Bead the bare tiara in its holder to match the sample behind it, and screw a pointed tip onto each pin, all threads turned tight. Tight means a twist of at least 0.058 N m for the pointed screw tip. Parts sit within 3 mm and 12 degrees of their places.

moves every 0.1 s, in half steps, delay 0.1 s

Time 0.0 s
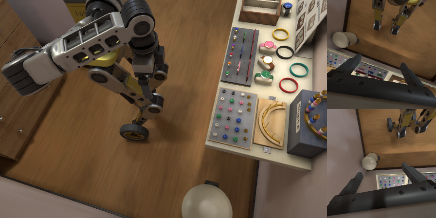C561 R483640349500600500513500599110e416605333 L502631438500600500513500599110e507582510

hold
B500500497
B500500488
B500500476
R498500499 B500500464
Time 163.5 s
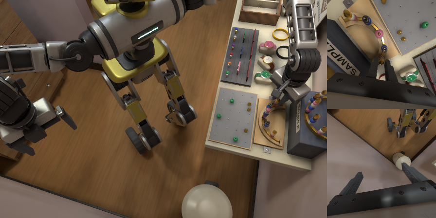C561 R419640306500600500583500556110e362605345 L590691354500600500446500584019e591621424

L500500500500392500500
L498500499500392500500
L500502500500414500490e498492499
L500500500500456500500
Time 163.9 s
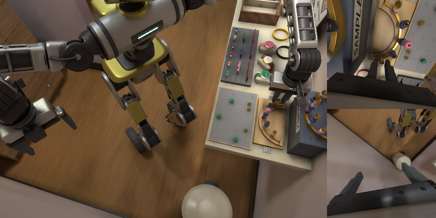C561 R419640306500600500583500556110e362605345 L590691354500600500402500521019e591620424

hold
L500498500500500500496
L500498500500526500500
L500500500498568499500
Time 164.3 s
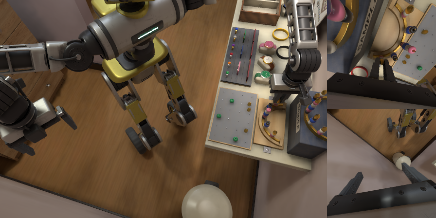C561 R419640305500600500583500556110e362605345 L590691354500600500401500512012e590619424

L500500500498598499500
L500500500500608500500
L500500500500608500500e500500500
L500500500500608500500
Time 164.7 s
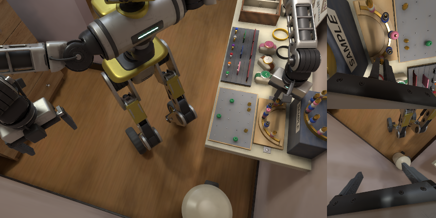C561 R419640306500600500583500556110e362605345 L590691354500600500432500573012e591621425

L500498500500608500500
L500500500500610500500
L500500500500610500500
L500500500500608500500e500500500
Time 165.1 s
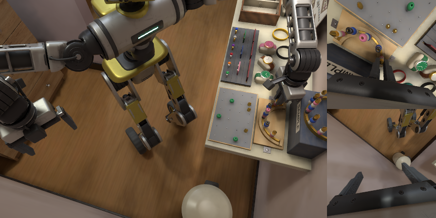C561 R419640306500600500583500556110e362605345 L590691354500600500515500599012e591622425

L500500500500608500500
L500500500500610500500
L502500501500610500500
L502500501500608500500
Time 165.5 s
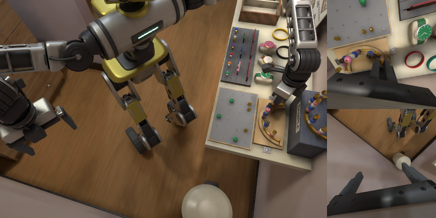C561 R419640305500600500583500556110e362605345 L590691354500600500581500558012e591623425

L502500501500584500500e500500500
L502498501500542500500
hold
L499498502499502497500
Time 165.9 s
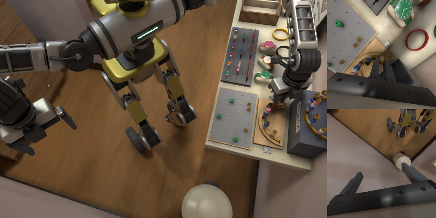C561 R419640305500600500583500556110e362605345 L590691354499600500597501523012e591623425

hold
hold
hold
L501500503502498501510
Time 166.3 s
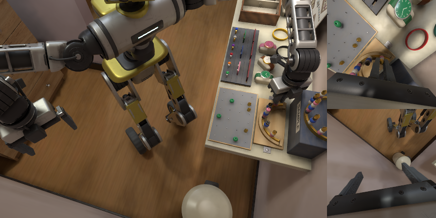C561 R419640305500600500583500556110e362605345 L590691354500600499597500523012e591623425

L501500503502498501507
L498500499
hold
L500500500500476500500
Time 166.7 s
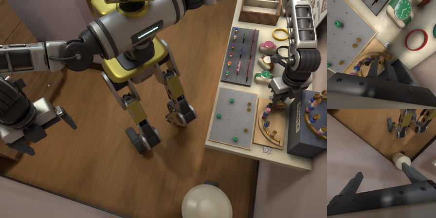C561 R419640306500600500583500556110e362605345 L590691354500600500597500523019e591623425

L500500500500434500500
L500500500500404500500
L500500500500394500500e498490499
L500500500500390500500
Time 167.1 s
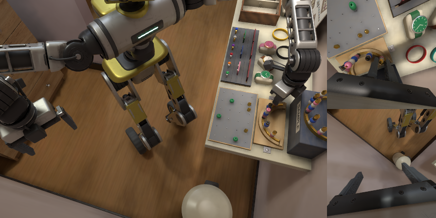C561 R419640306500600500583500556110e362605345 L590691354500600500574500568019e591623425

L500498500500390500500
L500500500500392500500
L500500500498392499500
L500500500498390499500e499494497
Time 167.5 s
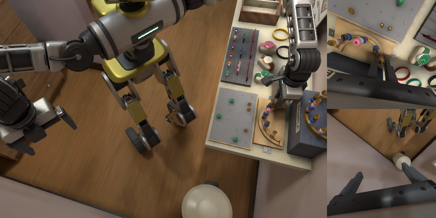C561 R419640306500600500583500556110e362605345 L590691354500600500503500600019e591622425

L500500500500390500500
L500500500500392500500
L500500500500392500500e498490499
L500500500500390500500
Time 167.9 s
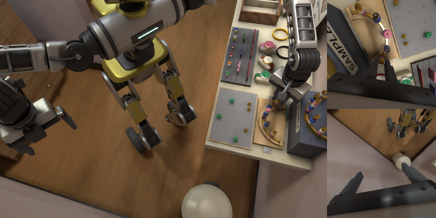C561 R419640306500600500583500556110e362605345 L590691354500600500424500564019e591620424

L500498500500390500500
L500500500500414500490
L500500500500456500500
hold
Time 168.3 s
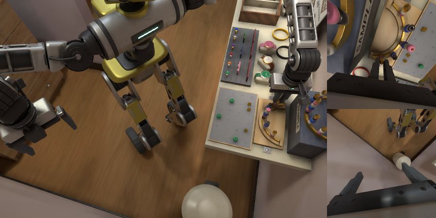C561 R419640306500600500583500556110e362605345 L590691354500600500401500512012e590620424

hold
L500500500500526500496
L500500500500568500500
L500500500500598500500e500500500
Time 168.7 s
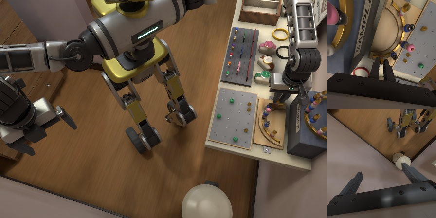C561 R419640306500600500583500556110e362605345 L590691354500600500403500523012e590620424

L500500500500608500500
L500500500500610500500
L500500500500610500500
L500500500500608500500e500500500
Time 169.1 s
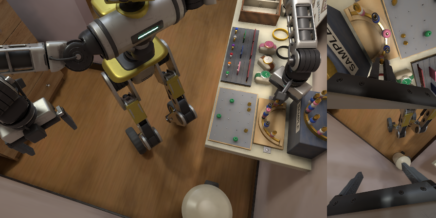C561 R419640306500600500583500556110e362605345 L590691354500600500448500585012e591621424

L500500500500608500500
L500500500500608500500
L500500500500610500500
L500500500500610500500
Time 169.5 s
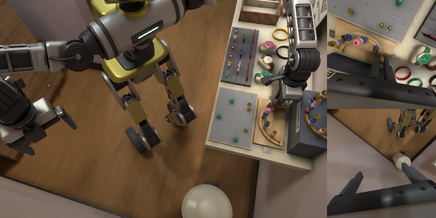C561 R419640305500600500583500556110e362605345 L590691354500600500524500597012e591622425

L500500500500608500500e500502500
L499500502500608500500
L499500502500610500500
L499500502500586500500
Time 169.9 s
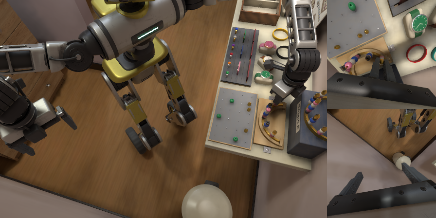C561 R419640305500600500583500556110e362606345 L590691354500600499591500541012e591623425

L501500503502542501500
hold
hold
L501500503500500500510
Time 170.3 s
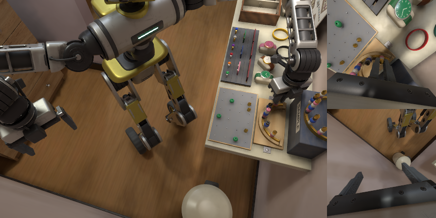C561 R419640305500600500583500556110e362605345 L590691354500600500597500523012e591624425

L501500503500500500507
hold
hold
L499500497500492500500
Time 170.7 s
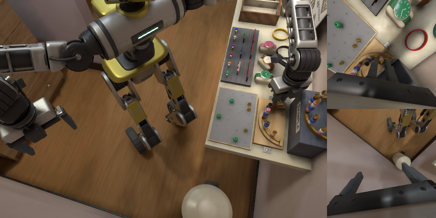C561 R419640306500600500583500556110e362605345 L590691354500600500597500523019e591624425

L499500497500454500500e499492493
L500500500500414500500
L500498500500396500500
L500500500500392500500
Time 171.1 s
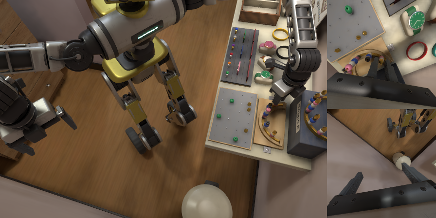C561 R419640305500600500583500556110e362605345 L590691354500600500580500560019e591623425

L500500500500392500500e499494497
L500500500500390500500
L500500500500390500500
L500500500500392500500e498490499
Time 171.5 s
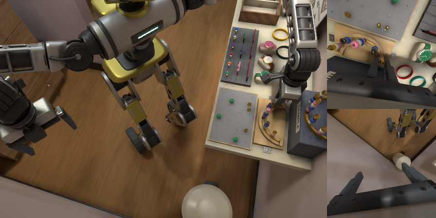C561 R419640306500600500583500556110e362605345 L590691354500600500512500599019e591622425

L500500500500392500500
L500500500500390500500
L500500500500390500500
L500500500500392500500
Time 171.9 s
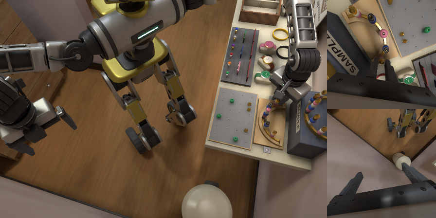C561 R419640306500600500583500556110e362605345 L590691354500600500437500578019e591621424

L500500500500392500500e498490499
L500500500500398500481
L500500500500434500500
L500500500500474500500
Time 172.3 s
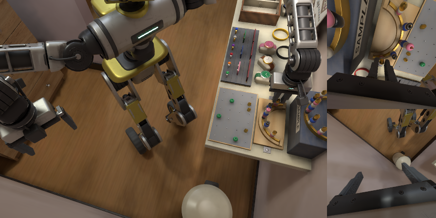C561 R419640306500600500583500556110e362605345 L590691354500600500401500515012e590619424

hold
L500500500500508500500
L500500500500546500500
L500500500500586500500
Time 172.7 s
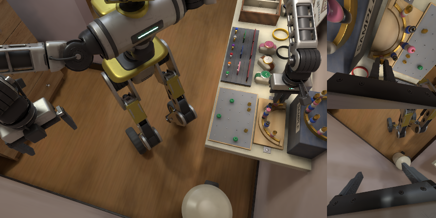C561 R419640306500600500583500556110e362605345 L590691354500600500401500516012e590619424

L500500500500606500500
L500500500500608500500e500502500
L500500500500608500500
L500500500500610500500
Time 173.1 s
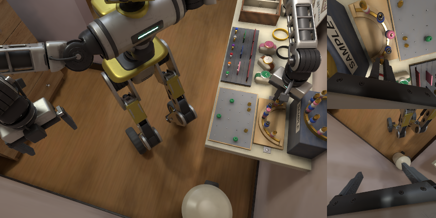C561 R419640306500600500583500556110e362605345 L590691354500600500439500579012e591621424

L500500500500610500500
L500500500500608500500e501504498
L500500500500608500500
L500500500500610500500
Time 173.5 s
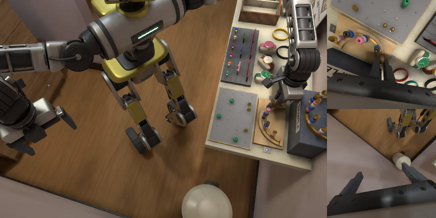C561 R419640305500600500583500556110e362605345 L590691354500600500515500599012e591622425

L500500500500610500500e500500500
L500500500500608500500
L500500500500608500500
L499500502500602500500
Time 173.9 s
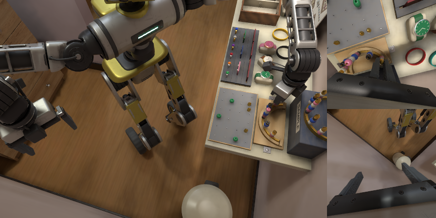C561 R419640305500600500583500556110e362605345 L590691354500600500581500559012e591622425

L499500502500566500500
hold
hold
hold
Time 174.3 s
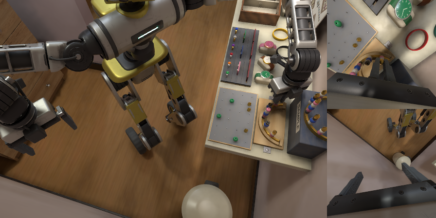C561 R419640305500600500583500556110e362605345 L590691354500600499597500523012e591624425

L500500500502500501510
L500500500502500501507
L500500500
hold
L500500500500476500500
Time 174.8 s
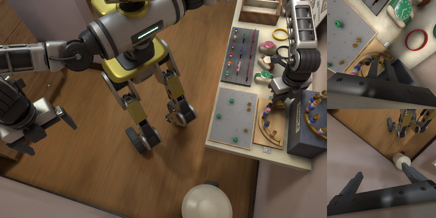C561 R419640306500600500583500556110e362605345 L590691354500600500597500523019e591624425

L500500500498432499500e499494502
L500500500500398500500
L500498500500388500500
L500500500500386500500e499494497
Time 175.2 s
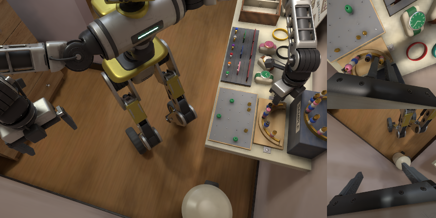C561 R419640306500600500583500556110e362605345 L590691354500600500579500562019e591623425

L500500500500386500500
L500500500500386500500
L500500500500386500500e499494497
L500500500500386500500
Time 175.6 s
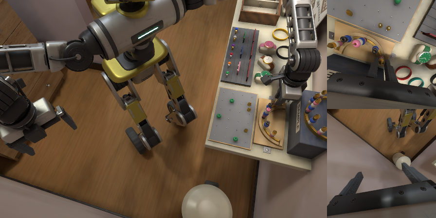C561 R419640306500600500583500556110e362605345 L590691354500600500507500600019e591622425

L500498500500386500500
L500500500500386500500e498492499
L500500500500386500500
L500500500500412500500
